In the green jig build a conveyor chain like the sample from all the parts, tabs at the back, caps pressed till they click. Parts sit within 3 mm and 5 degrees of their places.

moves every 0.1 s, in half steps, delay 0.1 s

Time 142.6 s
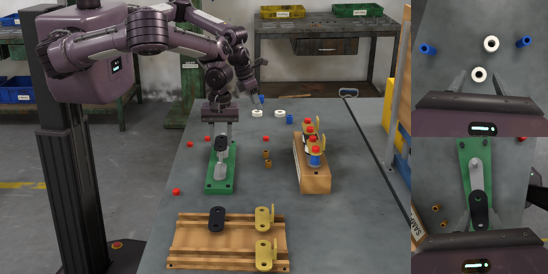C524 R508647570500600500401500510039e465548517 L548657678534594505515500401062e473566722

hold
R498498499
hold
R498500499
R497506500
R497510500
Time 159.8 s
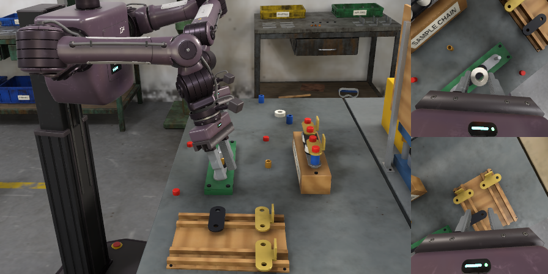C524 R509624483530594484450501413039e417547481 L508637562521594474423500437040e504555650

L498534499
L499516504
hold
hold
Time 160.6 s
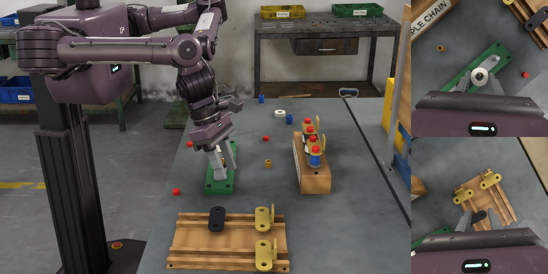C524 R509624483530594484450501413039e417547481 L507644561521594474422500437040e505558649

R499496507 L499500507
L499500507
hold
R498498503
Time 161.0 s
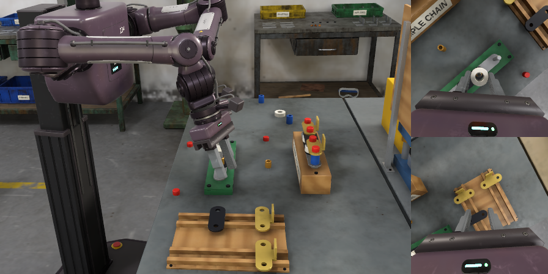C524 R509624484530594484450501413039e417547481 L507644562521594474422500437040e505558650

hold
L499500502
L499504502
L499510502
L499516502
L499522502
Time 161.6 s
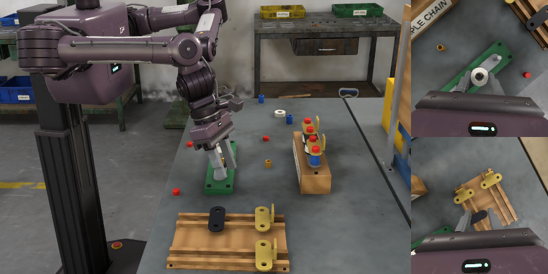C524 R509624484530594484450501413039e417547481 L508646561521594473422500437040e505559649

L499526502
L499526502
L499520502
L498514503
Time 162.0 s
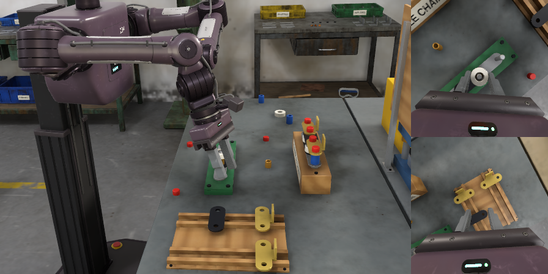C524 R509624484530594484450501413039e417547481 L508652561521594474422500437040e505562649

hold
L498500503
hold
hold
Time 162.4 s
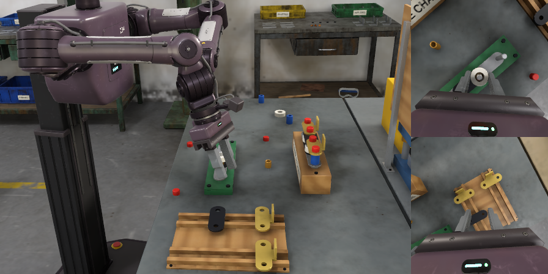C524 R509624484530594484450501413039e417547481 L507653561521594474422500437040e505563649

L499504502
L499510502
L499514502
L500512503
L499510504
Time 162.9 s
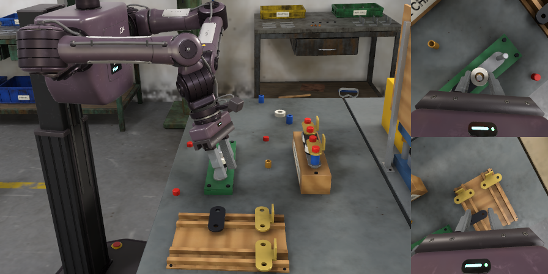C524 R509624484530594484450501413039e417547481 L508656561521594474422500437040e505564648

L498506503500500500514
L498502503
hold
hold
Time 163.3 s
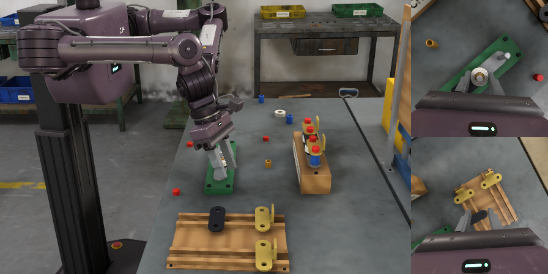C524 R509624484530594484450501413039e417547481 L508657561521594474422500437046e505565648

hold
hold
hold
L499486502
L499470502
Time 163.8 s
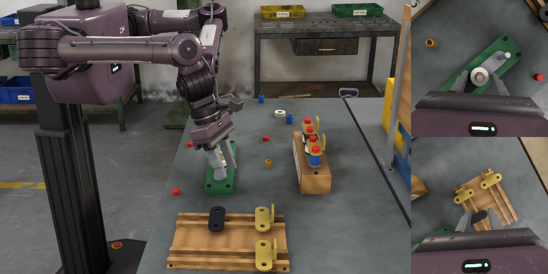C524 R509624484530594484450501413039e417547481 L507656561521594474422500437054e505564648

L499444502
L501422506500498500490
L515422527498494499500
L534436550498488499500
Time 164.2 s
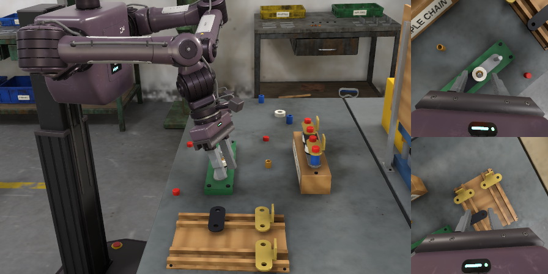C524 R509624483530594484450501413039e417547481 L509642563522594473423500436054e505557652

L552464569498480499500e499476563
L561490581497476498500
L563502585498476496500
L563504585498476496500
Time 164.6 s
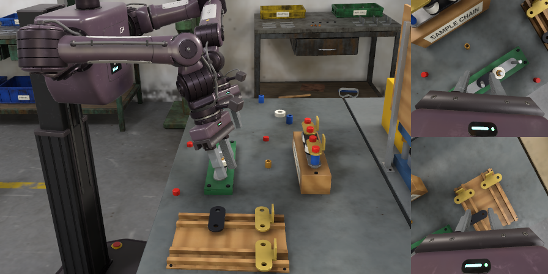C524 R509623484530594484450501413039e417547481 L522638580528593476435500424044e504555668

L563504585498476496500
L561504587500476497500
L561502587500476497500
L563502588497476498500
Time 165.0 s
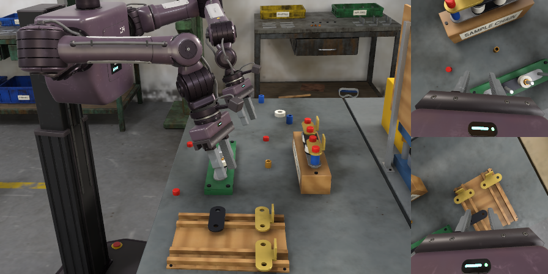C524 R509624484530594484450501413039e417547481 L536638598534592481450500413044e502556683

L563504588498476496500e481506554
L563504588498476496500e482502542
L561502587498476496500
L563502588499476494500
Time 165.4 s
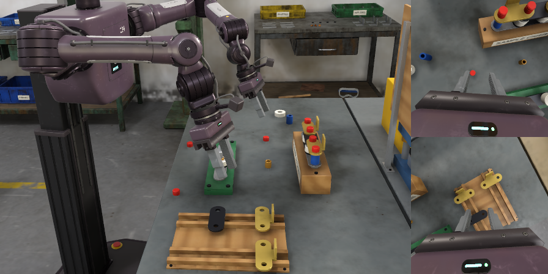C524 R509623484530594484450501413039e417547481 L550639617540591486467500406044e497558695

L561502587501476496500
L561502587500476497500
L561502587498476496500
L561504587499476494500e493504512
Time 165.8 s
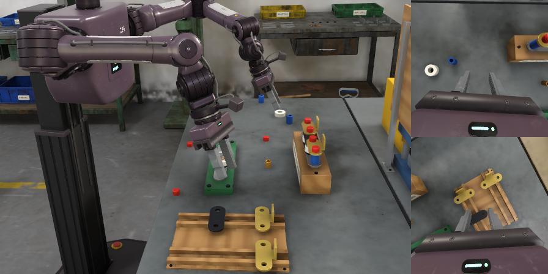C524 R509623484530594484450501413039e417547481 L564640636544590493485500401044e493560701

L560508586501474496500e496502505
R497498500 L555516579498474496500
L538540555500484497500
L519560531501494498500
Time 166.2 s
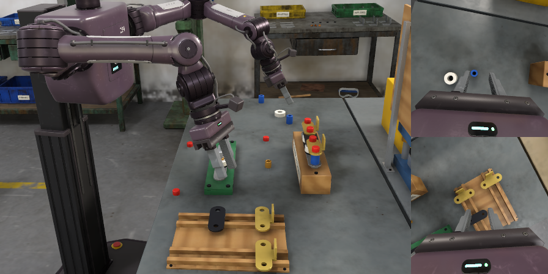C524 R509623484530594483450500413039e417547481 L576645653546589500501500400044e492562703

L505552509
L499534502
L497514500
hold
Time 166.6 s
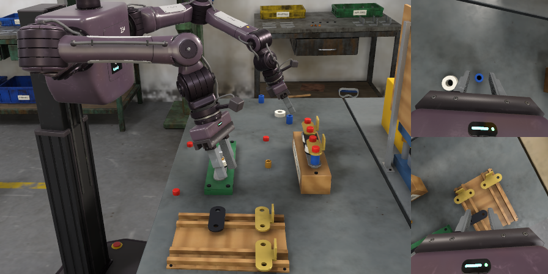C524 R509623484530594484450500413039e417547481 L577654654547588501502500400044e493565702

hold
hold
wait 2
L498498499
L497498498
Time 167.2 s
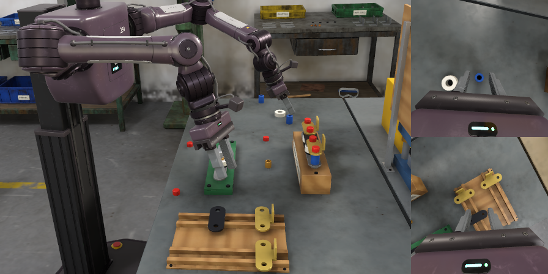C524 R509623484530594483450500413039e417547481 L577654654547588501502500400044e493565701

hold
hold
hold
L499508502
L498518503
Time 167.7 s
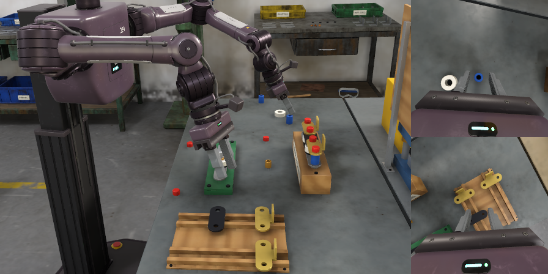C524 R509623484530594483450500413039e417547481 L577654654547588501502500400044e493566701

L496530502
L497536500
L496534502
L497522500
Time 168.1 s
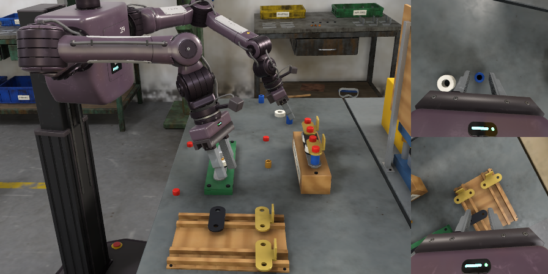C524 R509623484530594483450500413039e417547481 L577661654547588501502500400044e494569700

L497510500
hold
hold
L498498503500500500460
L499498502500500500460
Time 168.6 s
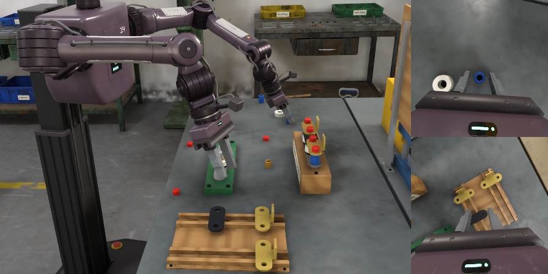C524 R509623484530594483450500413039e417547481 L577663654547588501502500400044e494569700

L497498500500500500460
L497498500500500500461
hold
hold
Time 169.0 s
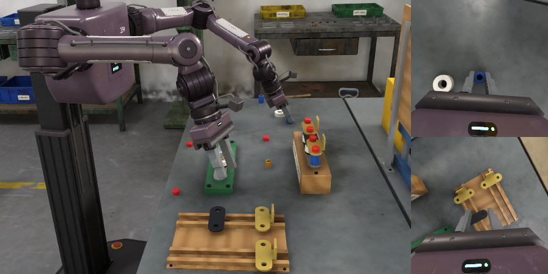C524 R509623484530594484450500413039e417547481 L577663654547588501502500400023e494569700

L497496500
L497484500
L498468499
L491444488498502499500e499472502
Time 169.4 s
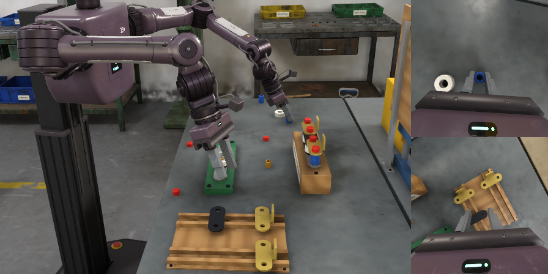C524 R509623484530594483450500413039e417547481 L577660654547588501502500400022e494568701

L480428474500506500500e499468502
L464438446500514500500e498476499
L448462421500522500500
L442478408500526500500
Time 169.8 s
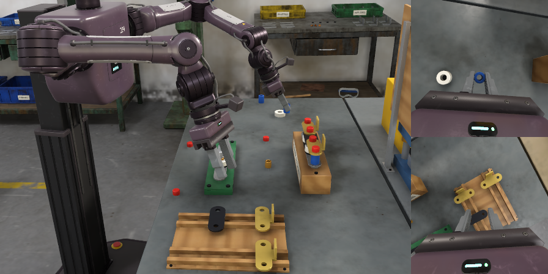C524 R509623484530594483450500413039e417547481 L569648643547588496491500400022e493563702

L442482406500526500500
L439484406500526500500
L438482408500526500500e520490465
L438482408500526500500e521488461
